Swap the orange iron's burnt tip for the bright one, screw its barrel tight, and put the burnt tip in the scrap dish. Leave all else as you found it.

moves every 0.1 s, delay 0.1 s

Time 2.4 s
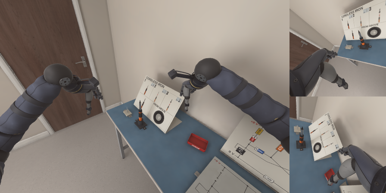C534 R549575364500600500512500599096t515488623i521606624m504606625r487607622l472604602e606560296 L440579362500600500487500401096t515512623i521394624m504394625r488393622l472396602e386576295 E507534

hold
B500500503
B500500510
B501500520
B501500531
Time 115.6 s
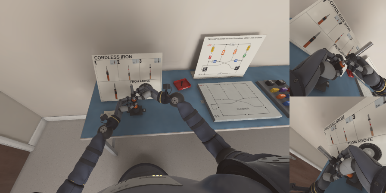C552 R486617348408531477476501597000t519538623i517556623m507545563r490543556l478542551e584621273 L486628348591500540540500409016t515469624i520439625m504437625r487436621l472441609e426627231 E492553

R500508500
hold
hold
hold
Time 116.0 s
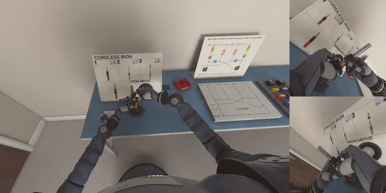C552 R486619348408531477476502597000t519538623i518556623m507545563r490543556l478542551e584621272 L486628348592500540540500408016t515469624i520439625m504437625r487436621l472441609e426628231 E492553

hold
hold
R500500500500500500500
hold
R500500500
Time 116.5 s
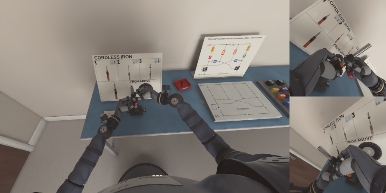C552 R486619347408531477476502597000t519538623i518556623m507545563r490543556l478542551e584621272 L486628348592500540540500408016t515469624i520439625m504437625r487436621l472441609e426627231 E492553

hold
R500500499
hold
R500500500
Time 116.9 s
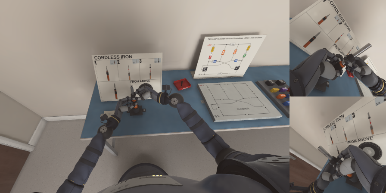C552 R486618347408531477476502597000t518538623i517556623m507545563r490543556l478542551e583621272 L486628348592500540540500408016t515470624i520439625m504437625r487436621l472441609e426627231 E492553

hold
Rt500508498i501492498
R501502500500500501500t500502499i500498499 Li500521491r501506498l500502500
R502503500499500502500t500499500i500501500
R502503500499500500500t500498500i500502500
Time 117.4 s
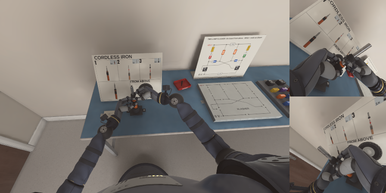C552 R486619347408530477476502597000t519537623i517556624m507545563r490543556l478542551e583621272 L486628348591500540540500409016t515470624i522439625m504437625r487436621l472441609e426627231 E492553

R501501500t499497500i500503500
R500499499501500499500t499495500i500505500m500500501
R499499499501500499500t498488501i499512501m500499505r500499502l500499501
R499499499500500500500t498489501i498512501m500499506r500498506l501498505
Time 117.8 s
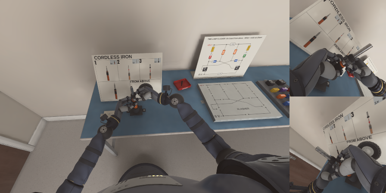C552 R487619347408531477476502597005t518533623i517561624m507545563r490543556l478542551e584621272 L486629348591500540540500409016t516470625i524439625m504438625r487437621l472441609e426627231 E492553

R499499499500500502500t498492501i498508501m500500506r500498504l500498504
R500499499500500501500m500500506r500499507l501498504
R499499499500500499500t499499500m499500505r500499505l501498503
R499499499l501499503
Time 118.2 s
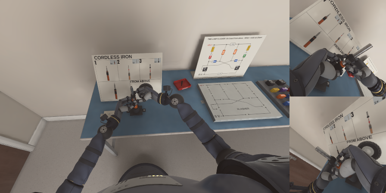C552 R487619347408530477476502597020t516523624i515571625m507544571r490541562l478539556e584621272 L486629348591500540540500409016t516470625i524439625m504438625r487437621l472441609e426627231 E492553

R499499499501500498500m500500502r500500502 Ll501501500
R499499499501501497500r500500501
R499499499501501497500m500500501r500500501l500501501
R499499498501501497500
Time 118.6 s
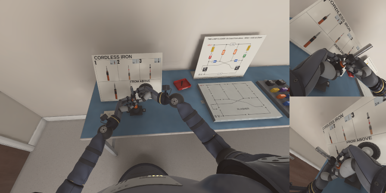C552 R486619348408533478477502597019t516523624i515571625m506544574r490540565l479538558e584621272 L486629348591500540540500409016t516470625i524439625m504438625r487436621l473440610e426627231 E492553

R499498499500501496500
R499499499500500496500l500500501
R499498499501500497500
R499499498501501497500
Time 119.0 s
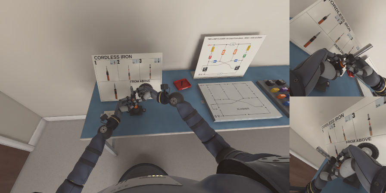C552 R486619348410538478478503597019t516523624i515571625m506543574r490540566l479539559e584621273 L486629348591500540540500409016t516470625i524439625m504438625r487437621l473440610e426627231 E492553

R499499498501501496500
R499499498501501496500
R499498499501501496500
R498499499501501496500 Li496521490l500502499
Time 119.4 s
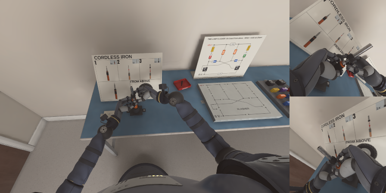C552 R486619347412543480479502598019t516523624i515571625m506543574r490540566l479539560e583621273 L486629348591500540540500409016t516470625i524439625m504438625r487437621l473440610e426627231 E492553

R498498499501501497500
R499499498501501497500
R500499499501501496500 Lt504471489i501520492
R499499499500501496500
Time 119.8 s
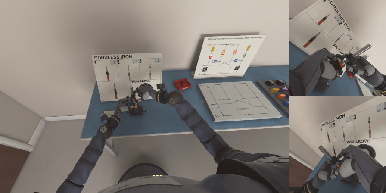C552 R486619347414548482481502598019t516523624i515571625m506543574r490540566l479539560e582621274 L486628348591500540540500409016t514470624i518439625m504438625r487436621l472441609e426627231 E492553

R498498499501500496500
R499498499501500497500 Li499521491
R499499499501501497500
R499499499501501496500
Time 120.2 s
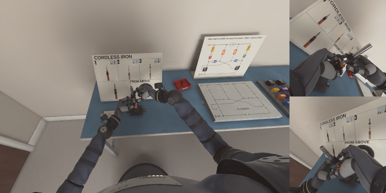C552 R486619347417553483482502598019t516523624i515571625m506543574r490540566l479539560e582621275 L486628348591500540540500409016t516470625i522439625m504438625r487436621l472441609e426627231 E492553

R499498498501501496500
R499498498501501496500
R499499499501501496500
R499499499500501497500
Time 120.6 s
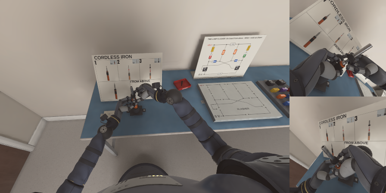C552 R486619347420558486484502599019t516523624i515571625m506543574r490540566l479539560e580621276 L486629348591500540540500409016t516470625i523440625m504438625r487436621l473441609e426627231 E492553

R498499498500501497500
R498498498501501496500
R499498499501501496500
R499499499501500496500
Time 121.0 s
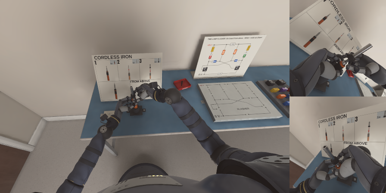C552 R486618347423562487486502599019t516523624i515571625m506543574r490540566l479539560e579621276 L486629348591500540540500409016t516470625i523440625m504438625r487436621l473441609e426627231 E492553

R499499499501500496500 Li497522490
R499499499501501497500
R499499499501501497500
R499499498501501496500
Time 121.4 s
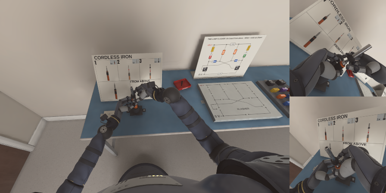C552 R486618347425566489486502599019t516523624i515571625m506543574r490540566l479539560e578621277 L486629348591500540540500409016t516470625i524440625m504438625r487437621l473441609e426627231 E492553

R499498498501501496500
R498498498501501497500
R498499499501501496500
R499499499501501496500
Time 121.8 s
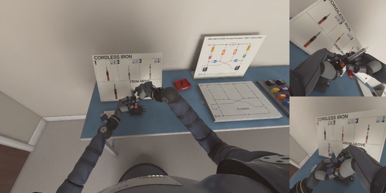C552 R486618347429570491488501599019t516523624i515571625m506543574r490540566l479539560e577621278 L486629348591500540540500409016t516470625i525440625m504438625r487437621l473441609e426627231 E492553

R499498499501501496500
R499498498500501497500
R499499498500500497500
R499499498501500496500
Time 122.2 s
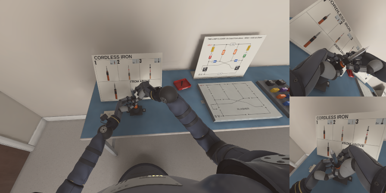C552 R486618347433573492489501599019t516523624i515571625m506543574r490540566l479539560e576621280 L486629348591500540540500409016t516470625i525440625m504438625r487437621l473441609e426627231 E492553

R499499499501501496500
R498498499501501496500
R498499499501501496500
R499499498501501497500
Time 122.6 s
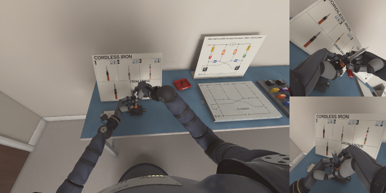C552 R486618347437577494490500600019t516523624i515571625m506543574r490540566l479539560e575621282 L486629348591500540540500409016t516470625i525440625m504438625r487437621l473441609e426627231 E492553

R499499498501501497500
R498498499501501496500
R498498499501501496500
R499499499501501496500
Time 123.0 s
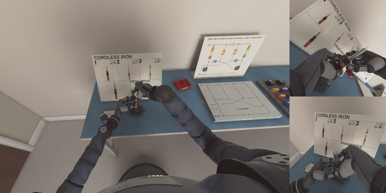C552 R485618347441581496492499600019t516523624i515571625m506543574r490540566l479539560e573620283 L486629348591500540540500409016t516470625i525440625m504438625r487437621l473441609e426627231 E492553

R499500498500500496500 Lr501506498l501502500
R499499498501500497500
R499499499501501497500
hold
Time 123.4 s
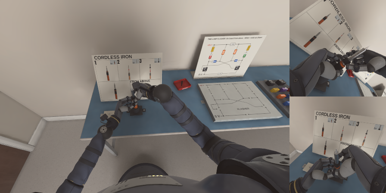C552 R486618347446584497493499600019t516523624i515571625m506543574r490540566l479539560e571620285 L486629348591500540540500409016t516470625i525440625m504438625r488437621l474441609e426627231 E492553

hold
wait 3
R500498499
R501497500
hold
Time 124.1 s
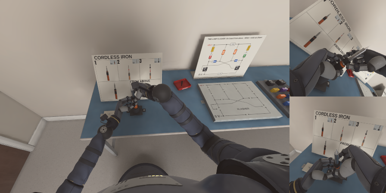C552 R486617347446584497493499600019t516523624i515571625m506543574r490540566l479539560e571620285 L486629348591500540540500409016t517470625i525440625m504438625r488437621l474441609e426627231 E492553

hold
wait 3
R500499499500500501500t500501500
R500499499500500502500t500507499i500494499m500500499r500500499l500500499
Rt500502500i500499500m500500501r499500500l501500500
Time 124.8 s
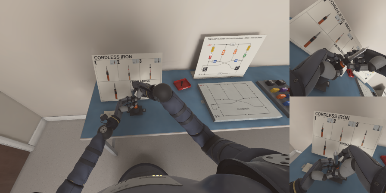C552 R486617347445583497493499600018t516524624i515570625m506543574r490540566l478539559e572620285 L486629348591500540540500409016t517470625i525440625m504438625r488437621l474441609e426627231 E492553

R499499498500500499500t500507499i501493499m500500499r500500498l500500499
Rt499500500i500501500m500500501r500500501l500500501
R499499498t500506499i500494499m500500498r500500499l500500499
R501500492500499499500t500497501i499503501m500500501r500500501l500500501
